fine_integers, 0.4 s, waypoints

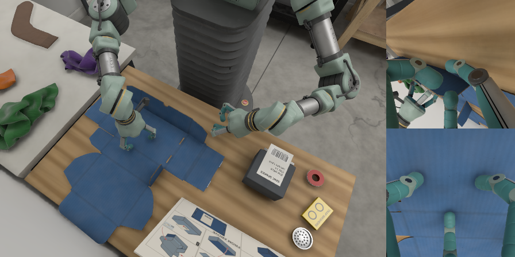R 608 -27 16, 0 -1 -100, 50 87 -1, 73, tips 0 -48 146, 37 23 145, -37 20 146. L 437 202 37, 7 -67 -74, -8 74 -67, 10, tips 0 0 147, 17 -10 108, -17 -9 108. Base. Camera 765 308 731, -36 -23 -90, -51 86 -1
60832,-2740,1602,8099,30333,-102,7296,0,-4790,14622,3671,2317,14464,-3726,1968,14577,43675,20157,3708,-1564,28947,-11114,972,0,16,14707,1671,-961,10827,-1668,-940,10805,0,0,0

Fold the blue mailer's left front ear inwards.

60508,-2823,-772,8080,30349,-13,5807,0,-4024,14655,3566,1998,14700,-3519,2030,14659,47739,18175,2221,-952,29099,-11234,943,0,29,14711,1677,-970,10818,-1670,-937,10794,0,3,1
